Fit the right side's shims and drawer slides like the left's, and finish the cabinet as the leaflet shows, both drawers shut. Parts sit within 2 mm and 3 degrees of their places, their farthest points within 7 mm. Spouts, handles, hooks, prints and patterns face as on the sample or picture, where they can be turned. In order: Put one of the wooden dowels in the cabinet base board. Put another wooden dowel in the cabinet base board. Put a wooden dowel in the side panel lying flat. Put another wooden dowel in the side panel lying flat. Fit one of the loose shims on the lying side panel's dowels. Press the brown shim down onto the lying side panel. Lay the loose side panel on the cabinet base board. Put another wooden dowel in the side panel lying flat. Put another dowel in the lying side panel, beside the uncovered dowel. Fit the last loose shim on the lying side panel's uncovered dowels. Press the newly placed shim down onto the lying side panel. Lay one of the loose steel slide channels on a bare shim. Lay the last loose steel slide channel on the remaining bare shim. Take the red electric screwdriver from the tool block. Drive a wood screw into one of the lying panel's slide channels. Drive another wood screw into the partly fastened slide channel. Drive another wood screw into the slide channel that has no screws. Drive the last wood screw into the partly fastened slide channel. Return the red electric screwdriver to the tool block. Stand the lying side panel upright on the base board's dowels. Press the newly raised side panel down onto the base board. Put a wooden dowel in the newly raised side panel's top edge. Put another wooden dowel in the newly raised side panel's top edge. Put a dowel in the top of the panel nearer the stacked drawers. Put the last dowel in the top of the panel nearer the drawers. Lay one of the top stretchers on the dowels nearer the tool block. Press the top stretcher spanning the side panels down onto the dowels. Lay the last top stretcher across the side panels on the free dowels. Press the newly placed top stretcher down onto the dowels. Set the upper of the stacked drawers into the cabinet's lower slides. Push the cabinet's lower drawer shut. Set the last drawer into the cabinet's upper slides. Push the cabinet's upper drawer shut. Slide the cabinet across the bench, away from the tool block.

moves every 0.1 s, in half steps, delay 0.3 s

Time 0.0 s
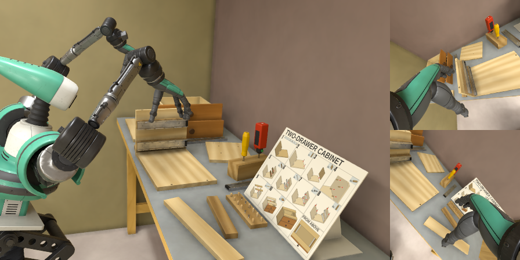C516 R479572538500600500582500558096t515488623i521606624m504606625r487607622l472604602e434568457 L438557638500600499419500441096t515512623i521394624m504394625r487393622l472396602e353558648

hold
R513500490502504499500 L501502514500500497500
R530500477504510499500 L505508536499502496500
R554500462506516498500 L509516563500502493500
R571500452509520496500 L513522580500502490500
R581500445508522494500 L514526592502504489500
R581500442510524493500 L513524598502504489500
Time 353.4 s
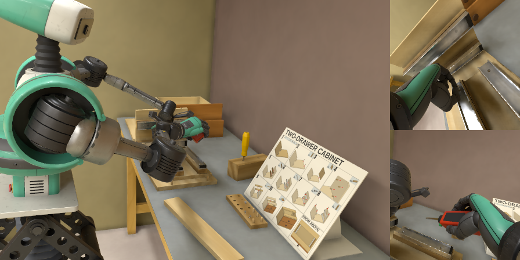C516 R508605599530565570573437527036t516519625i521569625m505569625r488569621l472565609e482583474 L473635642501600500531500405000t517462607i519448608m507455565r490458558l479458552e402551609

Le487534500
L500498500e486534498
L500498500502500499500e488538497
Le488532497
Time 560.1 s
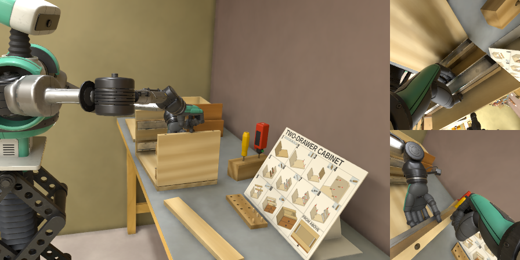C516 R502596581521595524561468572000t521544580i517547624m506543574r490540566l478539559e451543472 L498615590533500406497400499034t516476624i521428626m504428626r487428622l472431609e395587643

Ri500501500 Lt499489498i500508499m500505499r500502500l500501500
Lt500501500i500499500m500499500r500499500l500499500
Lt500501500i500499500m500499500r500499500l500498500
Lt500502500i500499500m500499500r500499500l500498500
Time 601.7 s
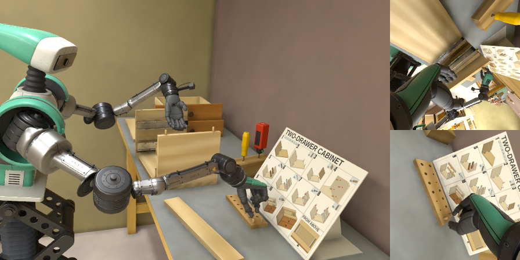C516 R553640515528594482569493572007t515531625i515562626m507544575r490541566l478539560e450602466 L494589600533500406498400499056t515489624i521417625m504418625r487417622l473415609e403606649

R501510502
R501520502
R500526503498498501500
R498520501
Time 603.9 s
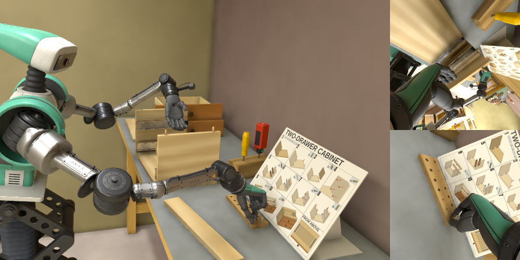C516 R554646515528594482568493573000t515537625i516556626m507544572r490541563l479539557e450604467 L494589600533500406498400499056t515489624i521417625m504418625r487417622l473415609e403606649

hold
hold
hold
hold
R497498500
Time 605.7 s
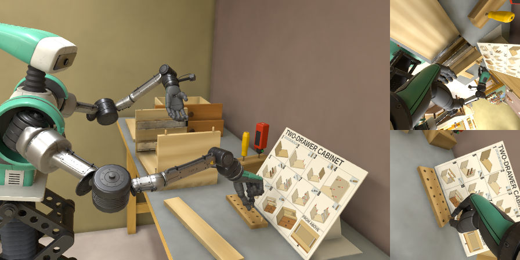C516 R547632519529594484564493577000t515537624i516556626m507544569r490541561l479540555e450599462 L494577600533501406498400499056t515489624i521417625m504418625r487417622l473415609e407599648

R433416545501478502500t501507498i501493498m500500498r500500498l500500499
R435416543501480502500t501508498i501492498m500500498r500501498l500500498
R433416545500480503500m500500498r500501498l500501498e508472501
R432416543498478501500i501492497m500500498
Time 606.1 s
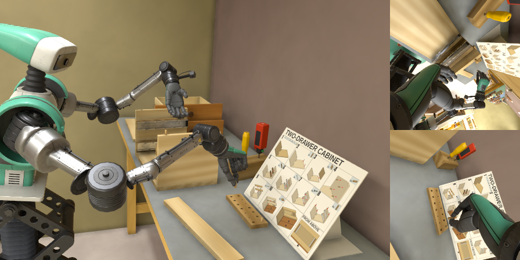C516 R534615528532594488552493585000t515537625i516556626m507544568r490541560l479540555e449596458 L494577600533500406498400499056t515489624i521417625m504418625r487417622l473415609e407599648

R432418543500478500500r500500499
R435418543501480502500
R435418543501480502500
R434418542500478500500t501507498i501493498
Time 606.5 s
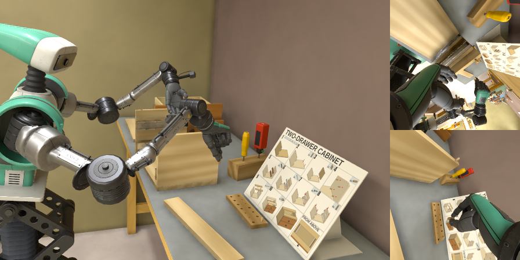C516 R520598537533594492539494592000t515537625i516555626m507544565r490542558l478541553e451590459 L494577600533500406498400499056t515489624i521417625m504418625r487417622l473415609e407599648

R434420542500478500500t501505499i501495499m500500501
R434420542498480501500t501505498r500500501l501499501
R435418543500480503500i501495498m500500502r500500502l501499502
R435418543501480502500
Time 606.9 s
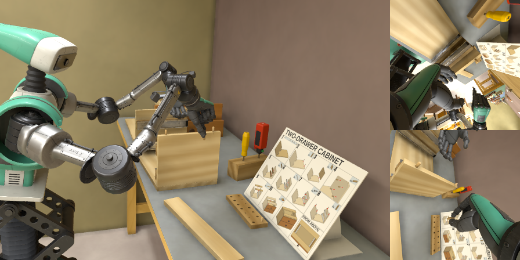C516 R506582546534594497524494597000t515537625i516556626m507544565r490542558l478541552e454584465 L494577600533500406498400499056t515489624i521417625m504418625r487417622l473415609e407599648

R435420541500480500500
R437424539500480500500
R446434535500482500500e507454540
R459448528501488502500
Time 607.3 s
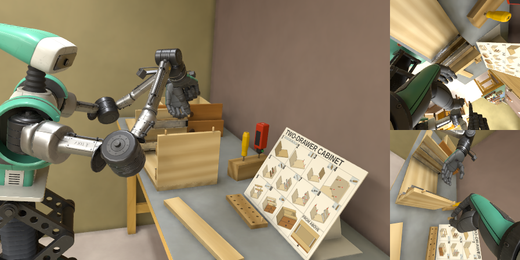C516 R493565556534594502510494599000t515537624i516556626m507544567r490542560l479540554e458576474 L494577600533500406498400499056t515489624i521417625m504418625r487417622l473415609e407599648

R476470515500494500500
R491490504
hold
R502500499501500502500
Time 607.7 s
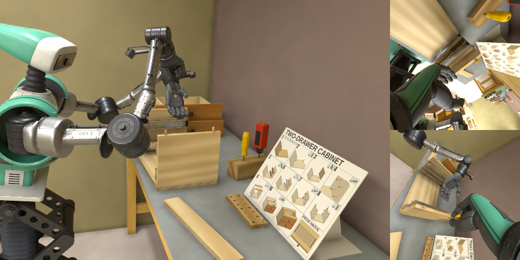C516 R482552563533594505499495600000t515537624i516556626m507544567r490542560l479540554e459569480 L494577600533500406498400499056t515489624i521417625m504418625r487417622l473415609e407599648

hold
hold
B500500501
B501504507
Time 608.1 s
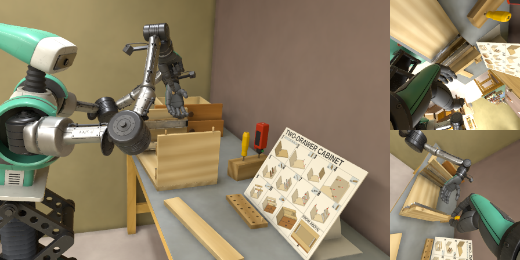C516 R482552562533594506499494600000t515537624i516556626m507544567r490542560l479540554e459569480 L494577600533500406498400499056t515489624i521417625m504418625r487417622l473415609e407599648

B503510520
R498500504 B504518535
B505525549
B506531560
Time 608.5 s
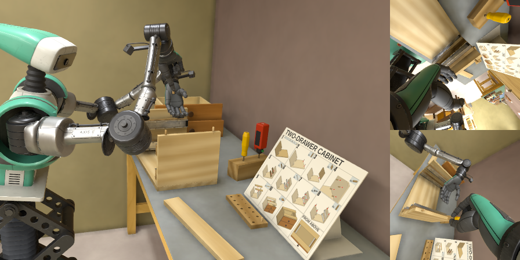C516 R482552566533594507497494600000t515537624i516556626m507544567r490542560l479540554e461569484 L492576604535501406498400498056t515489624i521417625m504418625r487417622l473415609e405599651

B508536569
B508538575
B508539577
B507538576
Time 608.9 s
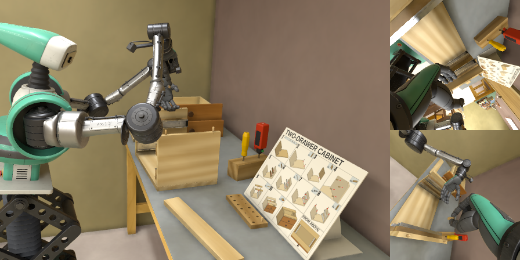C516 R475552599531594512480494598000t515537624i516556626m507544567r490542560l479540554e467569514 L479577638550500413498400498056t515489624i521417625m504418625r487417622l473415609e385599669

B507537571
B506533564
B506527554
B505521542
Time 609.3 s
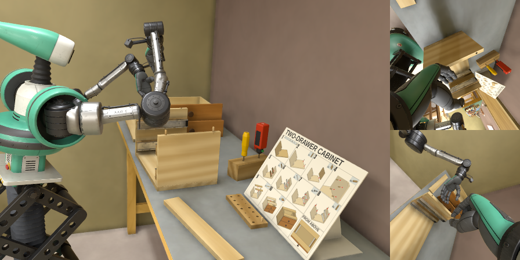C516 R458553639528594518460494591000t515537624i516556626m507544567r490542560l479540554e469569554 L454577679567500426498400498056t515489624i521417625m504418625r487417622l473415609e355599688

L504498492 B503514528
B501506513
hold
hold
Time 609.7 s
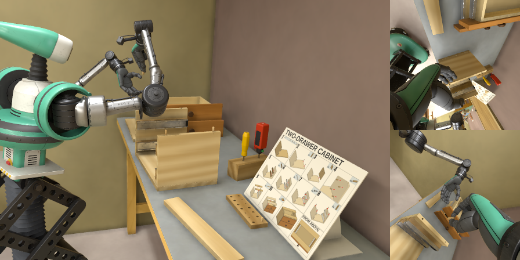C516 R443553662525594521448495585000t515537624i516556626m507544567r490542560l479540554e466569578 L434577700577500436498400498056t515489624i521417625m504418625r487417622l473415609e336599696

hold
hold
hold
hold
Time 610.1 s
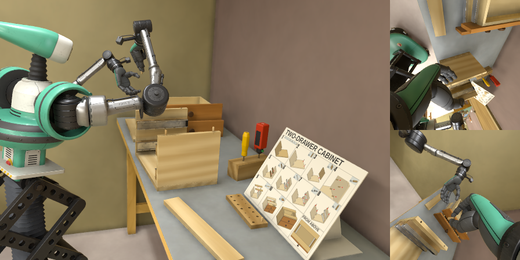C516 R444552660525594522448494585000t515537624i516556626m507544567r490542560l479540554e466569578 L434577698577501436499400498056t515489624i521417625m504418625r487417622l473415609e335599696

hold
hold
Re503492490
Re505476476
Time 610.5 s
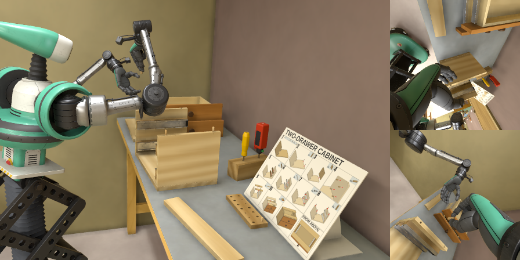C516 R443552661525594522448494585000t515537624i516556626m507544567r490542560l479540554e466569578 L434577699577500436499400498056t515489624i521417625m504418625r487417622l473415609e335599696

Re506466465
R499498498e504458462
Re503460460
Re499456466
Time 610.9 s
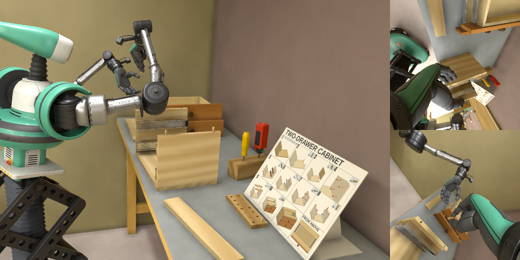C516 R443552661525594522448494585000t515537624i516556626m507544567r490542560l479540554e467565574 L434576699577500436498400498056t515489624i521417625m504418625r487417622l473415609e335599696

hold
hold
hold
R500500500
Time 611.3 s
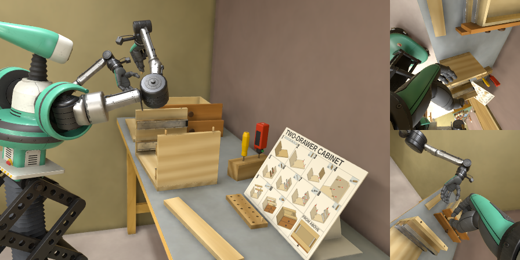C516 R444552661525594522448494585000t515537624i516556626m507544567r490542560l479540554e467557568 L434577699577500436499400498056t515489624i521417625m504418625r487417622l473415609e335599696

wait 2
R499506498
R500514500
R500522500e504504492
R500528500
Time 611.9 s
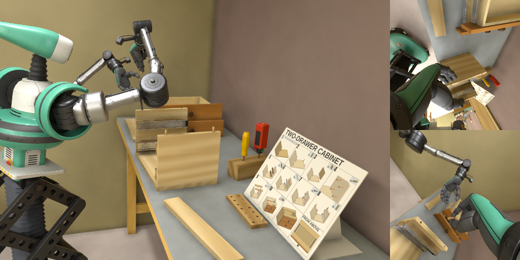C516 R443553661525594522448494585000t515537624i516556626m507544567r490542560l479540554e467558568 L434577699577500436499400498056t515489624i521417625m504418625r487417622l473415609e335599696

R500536500
R500548500
R500566500
R502580499
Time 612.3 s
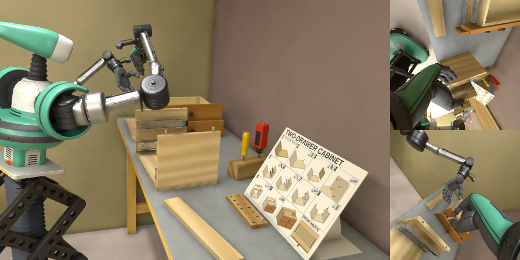C516 R444560661525594522448494585000t515537624i516556626m507544567r490542560l479540554e468560565 L434577699577500436499400498056t515489624i521417625m504418625r487417622l473415609e335599696

R502588499499500498500e510538473
R500586500e506530475
R500574500
R500558500
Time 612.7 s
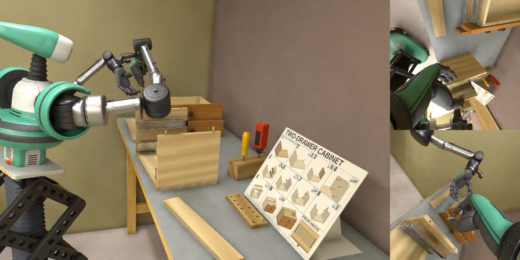C516 R444577661526594521448495585000t515537624i516556626m507544567r490542560l479540554e470568561 L434577699577500436499400498056t515489624i521417625m504418625r487417622l473415609e335599696

R500544500
R500532500
R499518498
hold
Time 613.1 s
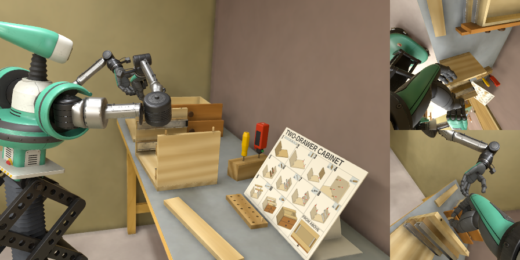C516 R444588661526594521448495585000t515537624i516556626m507544567r490542560l479540554e471573558 L434577699577500436499400498056t515489624i521417625m504418625r487417622l473415609e335599696

R500500500
hold
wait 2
R503506500501500502500
R503512500
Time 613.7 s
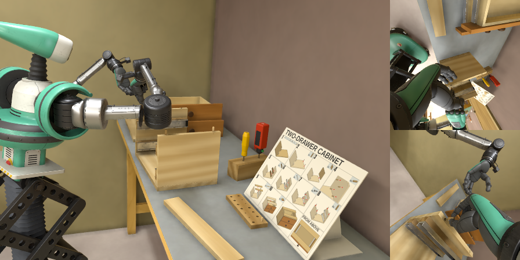C516 R444590661526594521448495585000t515537624i516556626m507544567r490542560l479540554e471574557 L434577699577500436499400498056t515489624i521417625m504418625r487417622l473415609e335599696

R503514500
hold
R500502500
hold
hold
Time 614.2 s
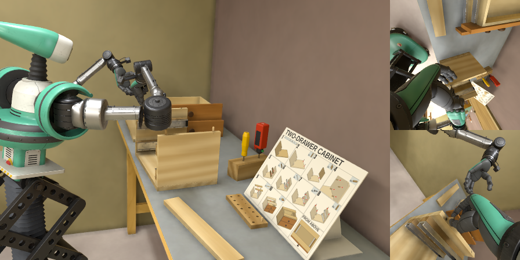C516 R445592661525594522448494585000t515537624i516556626m507544567r490542560l479540554e471575556 L434577699577500436499400498056t515489624i521417625m504418625r487417622l473415609e335599696

R499504498
R500506497
R500506497
R500504500
hold
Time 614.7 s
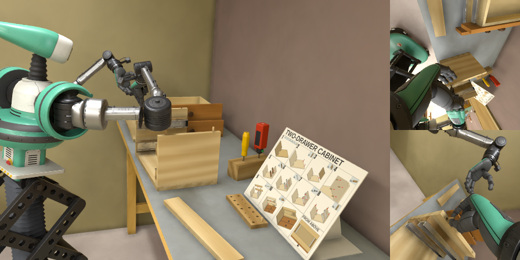C516 R445593661525594522448494585000t515537624i516556626m507544567r490542560l479540554e471575556 L434577699577500436499400498056t515489624i521417625m504418625r487417622l473415609e335599696

hold
hold
R499500498
hold
hold
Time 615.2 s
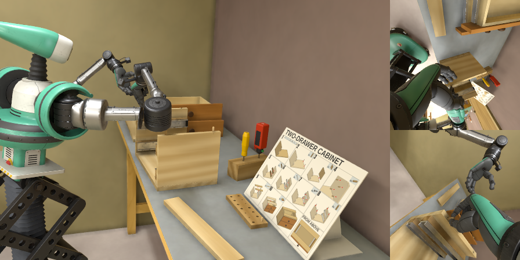C516 R445594661525594522448494585000t515537624i516556626m507544567r490542560l479540554e471576556 L434577699577500436499400498056t515489624i521417625m504418625r487417622l473415609e335599696

R500500500
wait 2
R500502500
R500504500
R499506498
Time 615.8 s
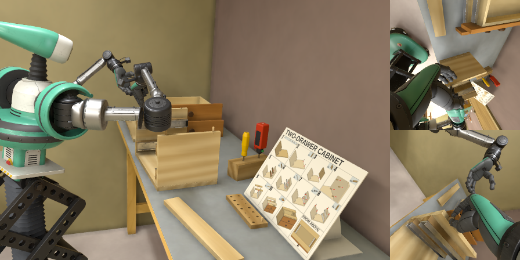C516 R445594661525594522448494585000t515538624i516556626m507544567r490542560l479540554e471576556 L434577699577500436499400498056t515489624i521417625m504418625r487417622l473415609e335599696

R499508498
hold
hold
R503502500i501493498
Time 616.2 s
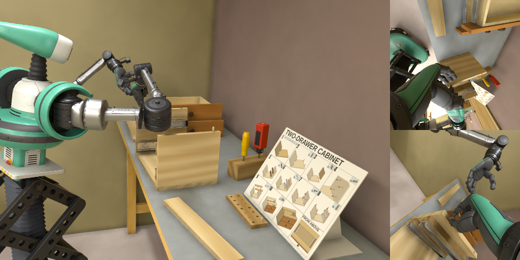C516 R445595661525594522448494585000t515538624i516556626m507544567r490542560l479540554e471576556 L434577699577500436499400498056t515489624i521417625m504418625r487417622l473415609e335599696

Rt501505499i501492498
Rm500500499r500500499l500500499
R503498500t501504499i501494498
R503494500i501495498
R503488500t501504499m500500501r500500501l500500501
R502484499t500503499i500496498m500500502
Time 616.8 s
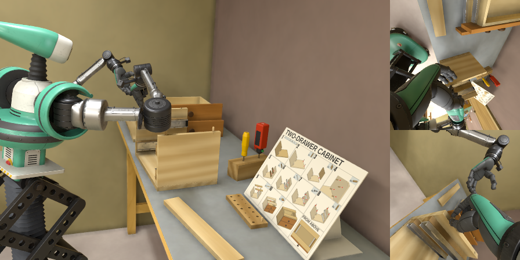C516 R445595661525594522448494585000t515537624i516555626m507544566r490542559l479540554e471576556 L434577699577500436499400498056t515489624i521417625m504418625r487417622l473415609e335599696

R502478499i500496499r500499502l500500502
R499480498m499500502
R500488500i500499500
R500494500m500499502r500500501l501499501
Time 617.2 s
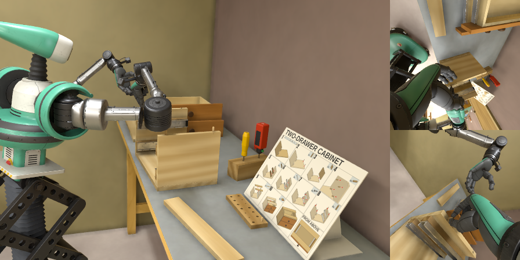C516 R445592661525594522448494585000t515539624i516553625m507544568r490541561l478540555e471575556 L434577699577500436499400498056t515489624i521417625m504418625r487417622l473415609e335599696

hold
Rt499502501i500497501m500500505r500499505l501499504
R500498497t500495501i500503501m500500502r500500502l500500502
R507486490500504500500t500491500i499509500m500500503r500500502l500500502
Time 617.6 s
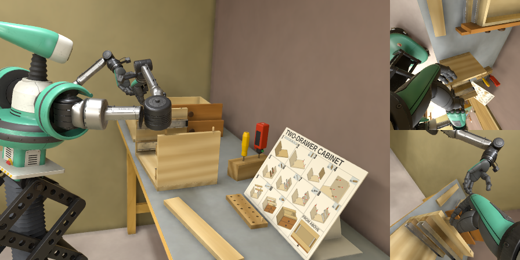C516 R445591661525594522448494585000t515540624i516554625m506543570r490541562l479539556e471575557 L434577699577500436499400498056t515489624i521417625m504418625r487417622l473415609e335599696

R517474480500508500500r500500501l500500501
R538476454500518500500t500495500e500488450
R556490431500528500500e497492422
R568498417500534500500e492498409
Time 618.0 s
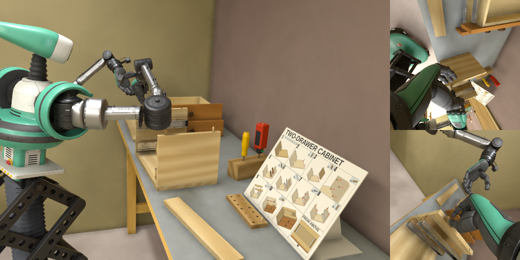C516 R447587658526594521452494587005t515532624i516561625m506543574r490540565l479539559e471574555 L434577699577500436499400498056t515489624i521417625m504418625r487417622l473415609e335599696

R569500416500536500500e486502408
R569500416500536500500e480500413
R568498417499536498500e476500418
R568498417497536500500e473502420
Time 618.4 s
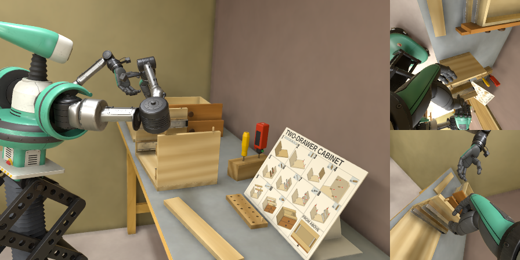C516 R461587641530594515474493596007t515531624i516562625m506543574r490540566l479539560e469573537 L434577699577500436499400498056t515489624i521417625m504418625r487417622l473415609e335599696

R569500416497536500500e469500426
R571498417500536500500
R571498417500534500500
R569498416499534498500
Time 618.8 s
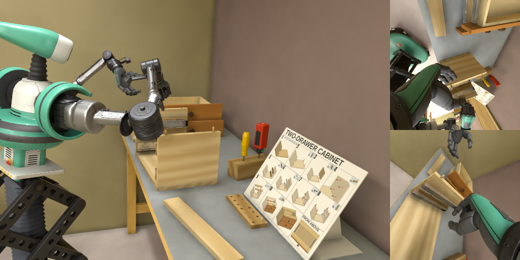C516 R473587626532594507497493600007t515531624i516562625m506543574r490540566l479539560e463573521 L434577699577500436499400498056t515489624i521417625m504418625r487417622l473415609e335599696

R569500416497536500500
R571500417497536500500
R571498417499536498500
R571498417499536498500
